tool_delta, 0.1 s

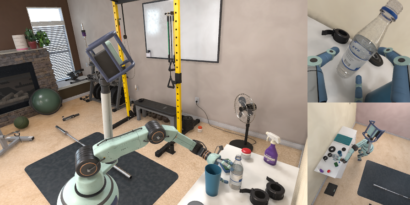R 384 809 862, 65 21 -73, -74 -3 -67, 103, tips 0 -61 147, 51 29 147, -51 29 147. Camera 899, -3 38 93, 100 7 0

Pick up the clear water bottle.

R497502519501503500502t500500500i502501500m498501500
